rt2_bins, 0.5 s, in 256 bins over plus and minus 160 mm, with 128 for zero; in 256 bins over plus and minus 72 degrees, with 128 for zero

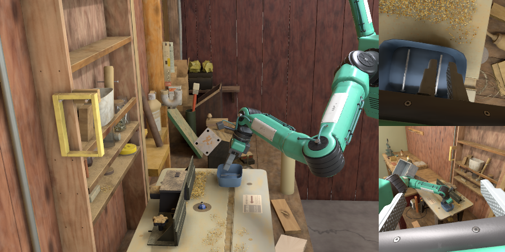R 465 -49 1010, -36 93 -9, 90 37 22, 110. L 317 621 406, 24 34 -91, 81 -59 0, 15. Camera -904 1416 1069, 84 -44 -32, -48 -88 -5

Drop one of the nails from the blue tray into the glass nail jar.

0 128 128 128 128 128 128 0 128 129 107 128 128 128 220
